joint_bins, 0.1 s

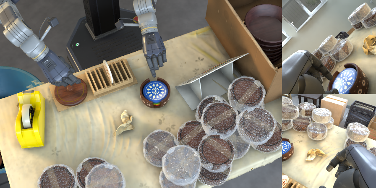R joints 68 76 -58 78 91 -78 10, 547 -357 181, -2 46 -89, 100 4 0, 19, tips 15 23 125, 15 71 126, 6 43 75, -10 41 66, -21 39 59. L joints -32 35 -4 85 -20 -57 16, 603 -87 86, 49 -8 -87, -81 32 -49, 9, tips 15 -29 124, 15 -64 126, 7 -42 72, -10 -40 64, -21 -39 58. Torso joints 425. Camera 1363 -508 1408, -46 22 -86, 46 89 -2

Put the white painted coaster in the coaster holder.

128 128 128 128 128 128 128 51 128 128 128 128 128 128 128 128 128 128 128 128 128 128 128 129 134 124 132 138 120 110 23 128 128 128 128 128 128 128 128 128 128 128 129 128 128 128 128
